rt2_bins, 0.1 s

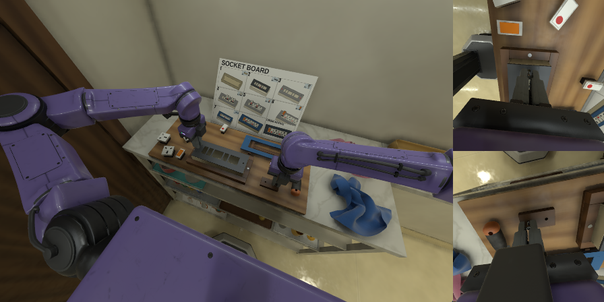R 399 -59 61, 0 0 -100, 0 100 0, 8. L 422 277 103, 1 0 -100, 99 -12 1, 8. Base. Head 22 55. Camera 118 27 586, 53 21 -82, 37 -93 0

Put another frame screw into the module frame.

0 129 135 140 128 128 150 254 128 128 128 128 128 128 255 128 128 128 128 128
